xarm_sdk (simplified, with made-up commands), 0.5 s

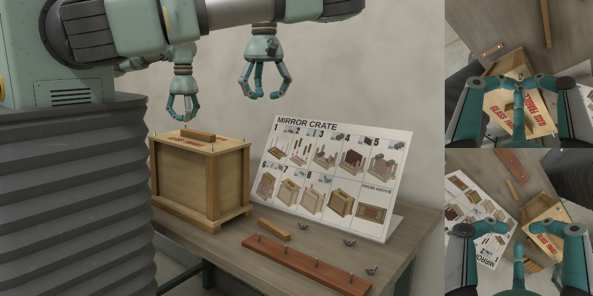R 456 -219 1158, 0 0 -100, -34 94 0, 37, tips 0 -26 133, 23 13 133, -23 13 133. L 482 115 1054, 0 1 -100, 100 6 0, 10, tips 0 15 133, 10 -5 132, -11 -6 132. Base. Camera -227 -738 1261, 70 67 -26, 69 -72 -1
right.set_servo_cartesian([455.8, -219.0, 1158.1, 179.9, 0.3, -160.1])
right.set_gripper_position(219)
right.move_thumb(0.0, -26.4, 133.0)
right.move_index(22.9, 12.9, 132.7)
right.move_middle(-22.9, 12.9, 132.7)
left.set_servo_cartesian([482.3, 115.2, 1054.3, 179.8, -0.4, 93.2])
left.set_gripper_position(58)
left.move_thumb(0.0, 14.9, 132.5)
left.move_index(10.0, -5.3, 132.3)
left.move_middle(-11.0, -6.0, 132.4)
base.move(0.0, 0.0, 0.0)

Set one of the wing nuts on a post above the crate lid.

right.set_servo_cartesian([456.0, -218.7, 1158.5, 179.9, 0.3, -160.1])
right.set_gripper_position(222)
right.move_thumb(0.0, -27.2, 133.0)
right.move_index(23.2, 13.0, 132.9)
right.move_middle(-23.2, 12.9, 132.9)
left.set_servo_cartesian([482.4, 115.2, 1046.3, 179.6, -0.4, 98.4])
left.set_gripper_position(0)
left.move_thumb(0.0, 10.7, 130.3)
left.move_index(7.0, -3.0, 130.4)
left.move_middle(-7.7, -2.5, 130.0)
